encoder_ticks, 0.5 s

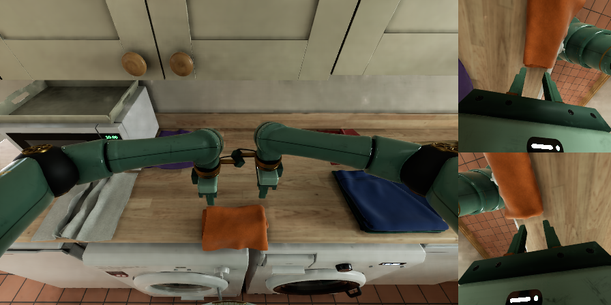R joints 72 26 -90 91 105 -100 7, 437 -102 1073, -4 0 -100, 100 0 -4, 34. L joints 70 20 -90 92 103 -101 14, 414 56 1071, -3 0 -100, -100 0 3, 34. Torso joints 547. Base. Head 0 46. Camera 100 0 1586, 70 0 -72, 0 -100 0
2863,2340,1024,3082,3240,915,2122,34,2846,2276,1026,3094,3223,894,2212,34,547,0,0,2048,2049,2569

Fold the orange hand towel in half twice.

2793,2419,958,3335,2902,960,2334,34,2792,2332,943,3317,2911,911,2425,34,547,0,0,2048,2049,2569
